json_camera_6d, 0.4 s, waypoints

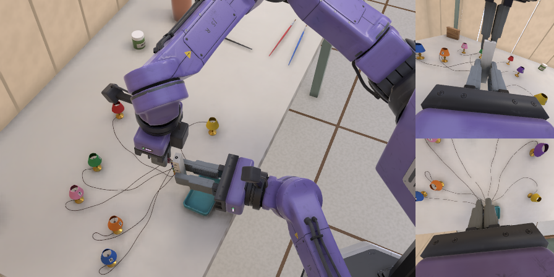R -85 32 816, -6 50 86, 32 -81 49, 7. L -43 63 842, -95 -21 21, 29 -82 49, 19. Camera 774, -1 -61 -79
{"right": {"position": [-0.085, 0.032, 0.816], "rotation": [-0.946, -0.304, 0.114, 0.320, -0.809, 0.493], "gripper": 0.007}, "left": {"position": [-0.043, 0.063, 0.842], "rotation": [-0.069, -0.533, -0.844, 0.293, -0.819, 0.493], "gripper": 0.019}}

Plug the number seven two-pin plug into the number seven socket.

{"right": {"position": [-0.083, 0.030, 0.817], "rotation": [-0.945, -0.305, 0.119, 0.323, -0.810, 0.490], "gripper": 0.000}, "left": {"position": [-0.043, 0.063, 0.842], "rotation": [-0.066, -0.531, -0.845, 0.294, -0.820, 0.492], "gripper": 0.000}}
